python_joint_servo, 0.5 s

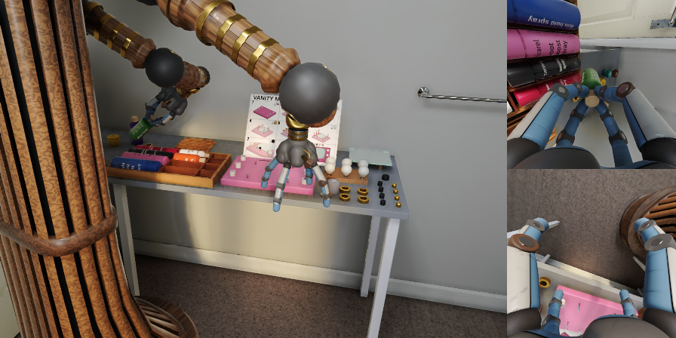R joints 98 66 -122 120 53 -77 -57, 410 -458 95, 0 0 -100, 0 100 0, 195, tips 0 -110 179, 109 0 179, 0 109 179, -109 0 179. L joints -74 61 107 99 -109 -74 -44, 512 264 187, -25 72 -65, -83 18 53, 20, tips 0 20 179, 19 0 178, 0 -20 179, -21 0 179. Torso joints 500. Base. Camera -580 -942 653, 77 50 -40, 55 -84 2
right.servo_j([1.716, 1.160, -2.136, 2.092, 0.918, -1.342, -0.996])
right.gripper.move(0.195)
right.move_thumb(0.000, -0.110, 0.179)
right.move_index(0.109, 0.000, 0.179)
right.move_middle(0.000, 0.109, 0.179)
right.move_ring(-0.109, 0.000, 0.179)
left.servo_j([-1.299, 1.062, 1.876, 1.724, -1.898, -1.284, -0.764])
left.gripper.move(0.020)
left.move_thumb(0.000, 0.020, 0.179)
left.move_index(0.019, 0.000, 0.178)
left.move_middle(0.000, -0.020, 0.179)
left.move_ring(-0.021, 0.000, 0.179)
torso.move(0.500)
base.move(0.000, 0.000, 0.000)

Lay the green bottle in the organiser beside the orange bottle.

right.servo_j([1.716, 1.159, -2.137, 2.090, 0.916, -1.341, -0.996])
left.servo_j([-1.399, 1.115, 1.855, 1.576, -1.976, -1.442, -0.558])
left.gripper.move(0.006)
left.move_thumb(0.000, 0.002, 0.169)
left.move_index(-0.006, 0.000, 0.163)
left.move_middle(0.000, 0.006, 0.163)
left.move_ring(0.006, 0.000, 0.163)
torso.move(0.501)
